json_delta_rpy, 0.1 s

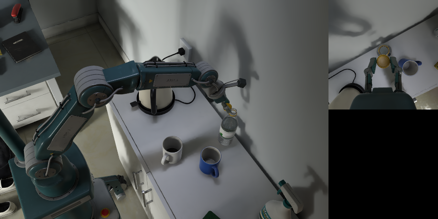R 685 -143 244, 46 -23 -86, -46 -89 0, 31. Base. Camera 139 -647 1171, 29 52 -80, 87 -49 0

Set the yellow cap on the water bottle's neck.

{"arm": {"position": {"x": -0.1, "y": -1.0, "z": 0.0}, "grip": 0.00}}
